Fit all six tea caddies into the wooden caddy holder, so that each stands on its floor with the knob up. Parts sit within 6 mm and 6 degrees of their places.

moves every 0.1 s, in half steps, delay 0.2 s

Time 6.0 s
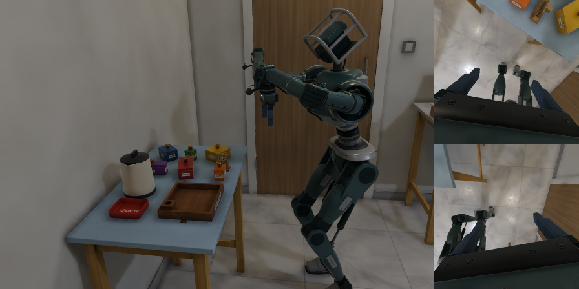C521 R560621780499600500493500600110e557584707 L551622625500600500493500600110e585579558

hold
B501501500
B503504499
B507507499
B511511498
B514514497
B517518496
B520521496
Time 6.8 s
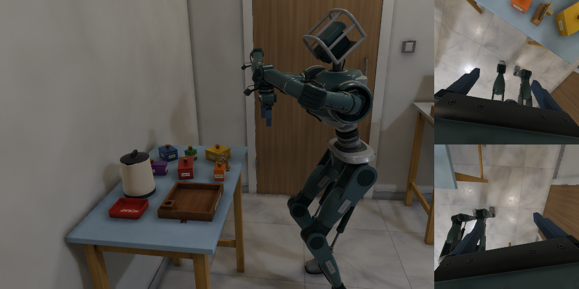C521 R558621777499600500493500600110e555584704 L549622622500600500493500600110e582579556

B523524496
B525526495
B528529494
B530531494
B532533494
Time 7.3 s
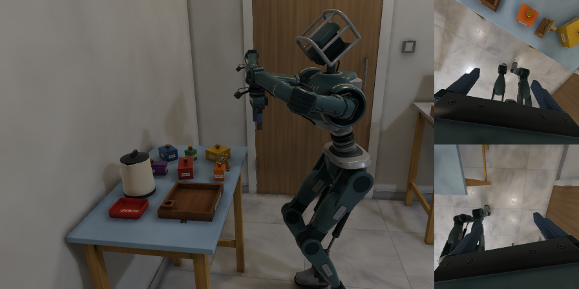C521 R550621768499600500494500600110e545584693 L539622613500600500495500600110e569579544

B534535493
B535536493
B536537493
B536538493
B536538493
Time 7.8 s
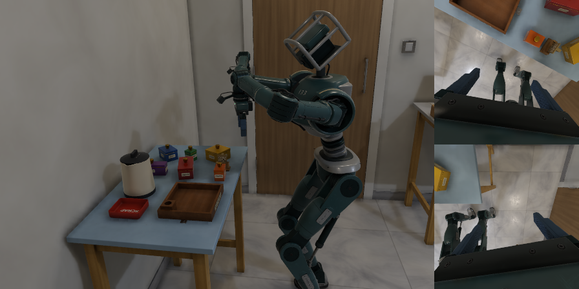C521 R535621749499600500497500600110e529584676 L519622594500600500497500600110e550579527

B537539492
B537538492
B537538493
B535537493
B534535493
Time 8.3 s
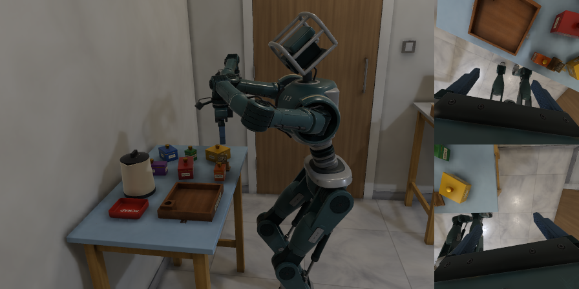C521 R518621730499600500500500600110e510584657 L499622576500600500500500600110e527579507

B533533493
B531532494
B529530495
B526528495
B523524495
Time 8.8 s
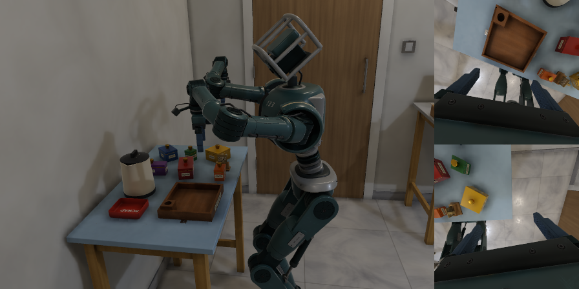C521 R504621715500600500502500600110e493584641 L481622561500600500503500600110e506579491

B520521496
B518518497
B515515497
B511512497
B507508498
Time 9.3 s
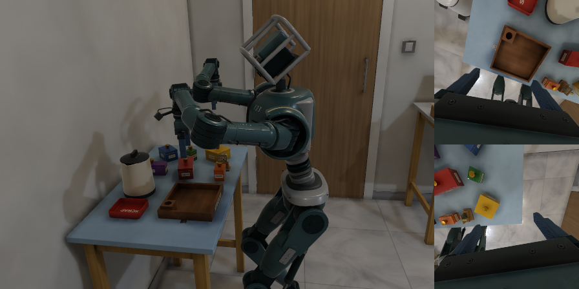C521 R492621702500600500504500600110e481584630 L466622549500600500504500600110e491579479

B504505499
hold
hold
hold
R495506498500500500460 L500500489
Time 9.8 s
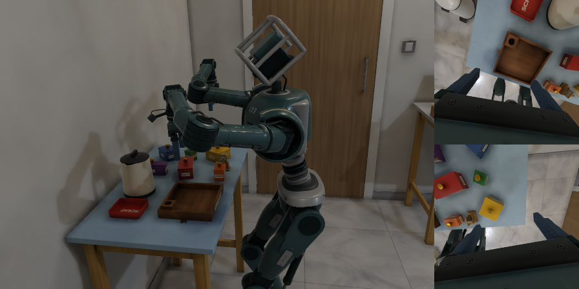C521 R489621699500600500505500600110e477584626 L462622546500600500505500600110e487579476

R488514492500502500460 L499500477
R478526483500504500460 L499500455
R468538478500504500460 L499500434
R454552471500506500460 L500500412
R446562466500508500468 L499500399
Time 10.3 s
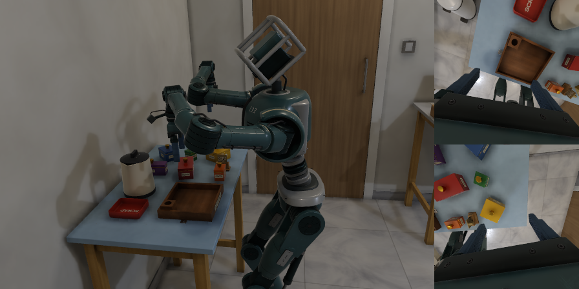C521 R487623698500600500506500600091e477586624 L462622542500600500505500600110e489580472

R442568463500508500500 L500500392e566522439
R441568461500508500500 L500500392e569522445
R446562466500508500500e505566470 L499500399e562520456
R451556470500508500500e509606484 L499500410
R452558472500506500500e514620497 L498500408
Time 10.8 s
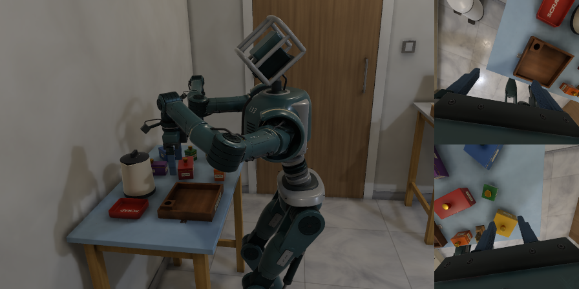C521 R472641688500600500513500599046e478598614 L462622514500600501505499600110e506587456

R454560471499506503500e520602496 L500500401
R464556474e521578498 L500500401
R476544482500502500500e516550498 L498498415
R486528493500502500500e509526501 L498498436
R493512498 L499500460
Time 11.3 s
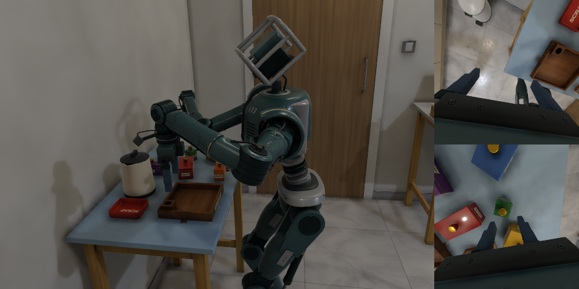C521 R460656680500600500519500598046e482624611 L462622487500600500505500600110e520592448

L500500478
hold
hold
R500500500
hold
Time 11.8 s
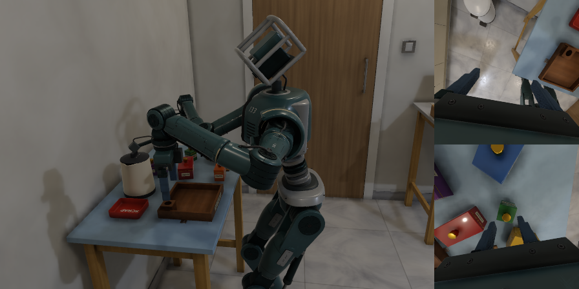C521 R458660679500600500520500598046e483627611 L462622477500600500505500600110e524594446

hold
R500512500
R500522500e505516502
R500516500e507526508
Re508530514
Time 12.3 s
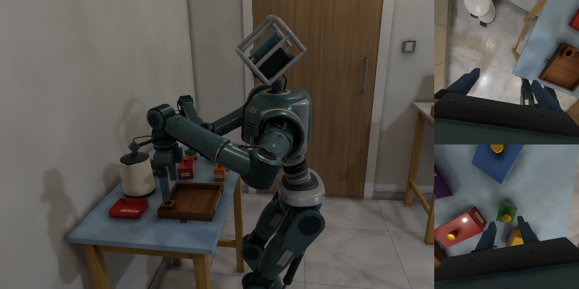C521 R458662679500600500520500598046e483628611 L462622477500600500505500600110e524594446

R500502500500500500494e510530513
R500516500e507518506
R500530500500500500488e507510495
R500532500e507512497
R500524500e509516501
